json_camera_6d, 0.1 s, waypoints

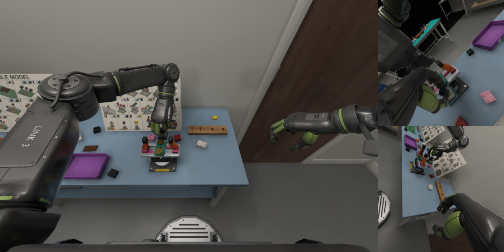R 307 56 432, 1 65 76, -77 -49 42, 37, tips 15 21 124, 24 73 126, 6 73 125, -10 40 66, -21 39 60. L -115 13 566, 0 69 73, 25 -71 66, 31, tips 15 -25 124, 23 -71 125, 7 -71 125, -10 -40 61, -22 -40 56. Base. Head 0 49. Camera 1405, 0 -66 -75
{"right": {"position": [0.307, 0.056, 0.432], "rotation": [-0.642, 0.588, -0.492, -0.767, -0.486, 0.419], "gripper": 0.037, "thumb": [0.015, 0.021, 0.124], "index": [0.024, 0.073, 0.126], "middle": [0.006, 0.073, 0.125], "ring": [-0.010, 0.040, 0.066], "little": [-0.021, 0.039, 0.060]}, "left": {"position": [-0.115, 0.013, 0.566], "rotation": [-0.970, -0.176, 0.170, 0.245, -0.706, 0.664], "gripper": 0.031, "thumb": [0.015, -0.025, 0.124], "index": [0.023, -0.071, 0.125], "middle": [0.007, -0.071, 0.125], "ring": [-0.010, -0.040, 0.061], "little": [-0.022, -0.040, 0.056]}, "base": [0.000, 0.000, 0.000], "head": [0.000, 0.851]}

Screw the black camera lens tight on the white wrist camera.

{"right": {"position": [0.307, 0.055, 0.433], "rotation": [-0.634, 0.595, -0.494, -0.773, -0.476, 0.419], "gripper": 0.037, "thumb": [0.014, 0.021, 0.124], "index": [0.024, 0.073, 0.125], "middle": [0.006, 0.074, 0.125], "ring": [-0.010, 0.041, 0.066], "little": [-0.021, 0.039, 0.059]}, "left": {"position": [-0.115, 0.013, 0.566], "rotation": [-0.947, 0.242, -0.214, -0.322, -0.696, 0.642], "gripper": 0.031, "thumb": [0.015, -0.025, 0.124], "index": [0.023, -0.070, 0.125], "middle": [0.007, -0.071, 0.125], "ring": [-0.010, -0.040, 0.065], "little": [-0.022, -0.040, 0.059]}, "base": [0.000, 0.000, 0.000], "head": [-0.002, 0.850]}
